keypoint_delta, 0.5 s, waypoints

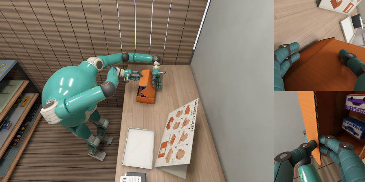R 26 847 895, 94 32 8, -33 94 7, 0, tips 0 -12 143, 12 1 146, -12 5 146. L 153 933 862, -3 60 -80, -51 -70 -50, 80, tips 0 49 146, 12 -47 147, -12 -48 147. Base. Camera 1030, -1 75 66, 100 1 0

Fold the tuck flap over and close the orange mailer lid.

R502514501500503499499503499t500514494i500487493m500486493 L500500500503503503498497498t500500500i500500500m500499499 B500500500
